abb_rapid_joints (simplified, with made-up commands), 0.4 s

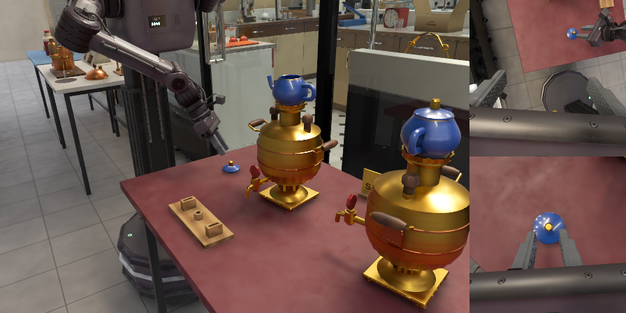R joints 78 31 -119 105 -28 -32 -71, 454 -17 75, 39 32 -87, 63 -77 0, 30. L joints 41 112 -1 141 -70 39 -54, 343 262 462, 33 -28 -90, -42 -90 13, 110. Torso joints 753. Base. Camera 1359 -682 540, -72 57 -40, 63 77 -4
T_ROB_R: MoveAbsJ [78.0,30.9,-119.1,105.0,-27.9,-32.0,-71.2], v10, fine, tool0;
T_ROB_R: g_MoveTo 29.6;
T_ROB_L: MoveAbsJ [41.5,112.1,-1.3,141.4,-70.4,38.9,-53.7], v10, fine, tool0;
T_ROB_L: g_MoveTo 110.0;
Set_torso [753.1];
Set_base [0.0,0.0,0.0];

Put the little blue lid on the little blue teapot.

T_ROB_R: MoveAbsJ [77.7,30.7,-119.1,104.5,-27.6,-32.0,-71.3], v10, fine, tool0;
Set_base [0.0,-0.1,0.0];
